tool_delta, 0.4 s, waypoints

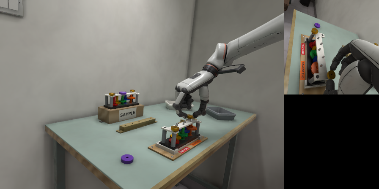R 199 192 652, 0 100 0, -97 0 -25, 14, tips 23 41 154, 28 90 157, 9 63 101, -14 59 91, -30 58 82. Base. Camera 1065, 1 17 99, 100 -7 0

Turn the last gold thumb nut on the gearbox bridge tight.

R500500500500500500487t488510499i511491499m500500500r500500499l500500500 B500500500
